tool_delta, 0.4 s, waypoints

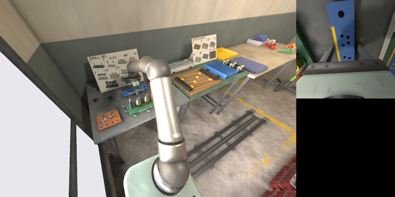R -114 581 659, 0 100 0, -46 0 89, 78. Base. Head -22 46. Camera 600, 0 72 69, 100 0 0

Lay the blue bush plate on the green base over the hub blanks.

R500499503500500500462 B500500500 E500500
